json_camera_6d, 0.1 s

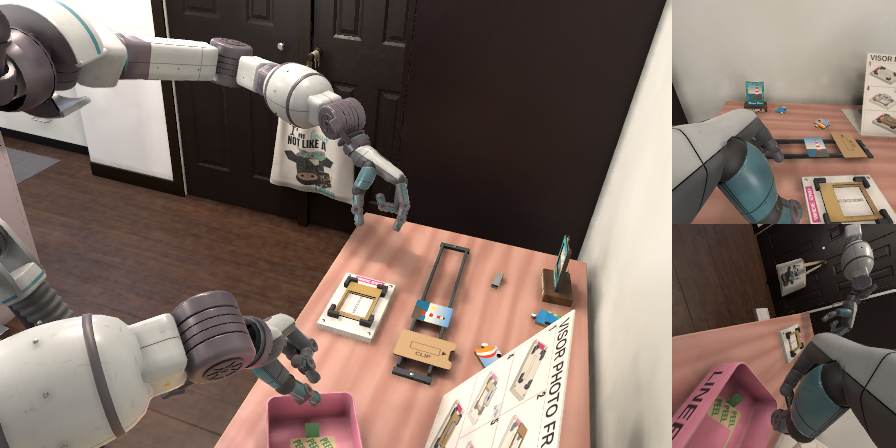R -38 243 845, 56 72 41, -1 -50 87, 11, tips 21 36 153, 23 80 155, 9 54 93. L 94 -7 1225, -14 99 -4, -98 -13 12, 39, tips 21 -17 153, 21 -99 154, 9 -54 92. Base. Camera 776, 4 -84 -54
{"right": {"position": [-0.038, 0.243, 0.845], "rotation": [-0.827, 0.493, 0.271, -0.011, -0.496, 0.868], "gripper": 0.011, "thumb": [0.021, 0.036, 0.153], "index": [0.023, 0.080, 0.155], "middle": [0.009, 0.054, 0.093]}, "left": {"position": [0.094, -0.007, 1.225], "rotation": [-0.113, -0.060, -0.992, -0.984, -0.131, 0.120], "gripper": 0.039, "thumb": [0.021, -0.017, 0.153], "index": [0.021, -0.099, 0.154], "middle": [0.009, -0.054, 0.092]}, "base": [0.000, 0.000, 0.000]}

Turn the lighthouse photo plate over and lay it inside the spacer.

{"right": {"position": [-0.036, 0.224, 0.837], "rotation": [-0.855, 0.404, 0.326, 0.061, -0.545, 0.836], "gripper": 0.011, "thumb": [0.022, 0.036, 0.153], "index": [0.023, 0.080, 0.155], "middle": [0.009, 0.054, 0.093]}, "left": {"position": [0.123, 0.027, 1.195], "rotation": [-0.168, 0.032, -0.985, -0.976, -0.147, 0.161], "gripper": 0.040, "thumb": [0.021, -0.017, 0.153], "index": [0.021, -0.100, 0.154], "middle": [0.009, -0.055, 0.092]}, "base": [0.000, 0.000, 0.000]}
